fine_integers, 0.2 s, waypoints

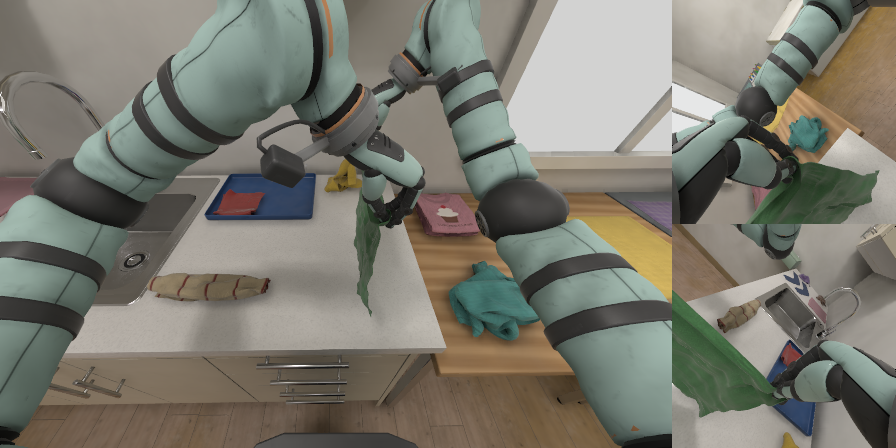R 581 -62 1174, 0 0 -100, 4 100 0, 0, tips 11 42 104, 19 42 106, 2 40 106. L 370 -61 1174, 13 -1 -99, 1 100 -1, 0, tips 14 -41 102, 19 -47 106, 4 -35 102. Base. Head 0 35. Camera 155 0 1363, 73 0 -68, 0 -100 0
58085,-6152,117374,567,31401,34,0,1115,4181,10378,1867,4214,10555,204,4017,10618,37011,-6149,117355,154,30065,-98,0,1373,-4100,10183,1871,-4688,10564,358,-3490,10191,0,0,0,0,6109

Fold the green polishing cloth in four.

58283,-6663,116213,580,31410,20,0,1692,7193,8682,1458,1906,9282,509,2819,9878,37149,-6683,116213,153,30060,-102,0,1733,-6363,8760,1577,-2602,9467,466,-3027,9905,2,13,-1,6,6105
